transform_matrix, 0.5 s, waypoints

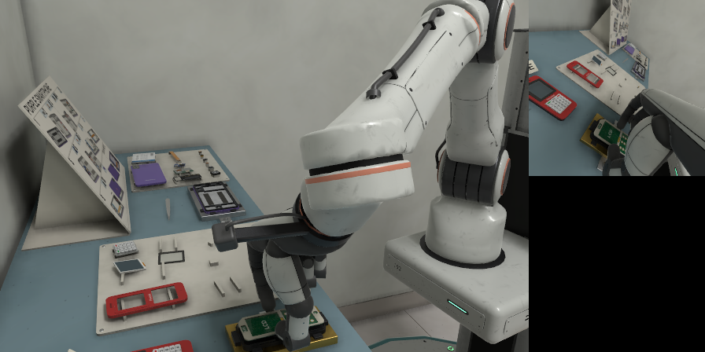R 599 156 20, -1 -1 -100, -14 -99 1, 20, tips 24 38 155, 24 95 157, 9 63 92, -14 60 82, -31 59 74. Base. Camera 829 577 394, -43 -84 -34, -89 45 -1
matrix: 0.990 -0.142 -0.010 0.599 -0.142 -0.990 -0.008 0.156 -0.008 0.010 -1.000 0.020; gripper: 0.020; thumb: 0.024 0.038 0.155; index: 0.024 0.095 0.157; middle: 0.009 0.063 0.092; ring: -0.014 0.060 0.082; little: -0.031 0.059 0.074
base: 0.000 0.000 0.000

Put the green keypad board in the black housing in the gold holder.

matrix: 0.990 -0.140 -0.009 0.599 -0.140 -0.990 0.000 0.156 -0.009 0.001 -1.000 0.015; gripper: 0.005; thumb: 0.024 0.042 0.154; index: 0.024 0.090 0.156; ring: -0.015 0.059 0.083; little: -0.030 0.059 0.074
